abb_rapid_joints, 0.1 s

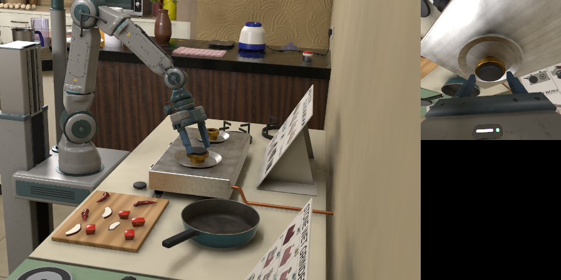R joints -34 2 -40 126 -19 28 39, 499 -79 136, 41 -22 -88, 48 88 1, 70. Torso joints 389. Base. Camera 862 -1668 719, -19 93 -32, 98 22 4
MoveAbsJ [-33.9,2.1,-39.8,126.2,-19.5,27.6,38.6], vmax, fine, tool0;
g_MoveTo 70.5;
Set_torso [389.1];
Set_base [0.0,0.0,0.0];

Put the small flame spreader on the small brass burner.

MoveAbsJ [-33.7,0.3,-39.7,124.0,-17.4,33.1,34.8], vmax, fine, tool0;
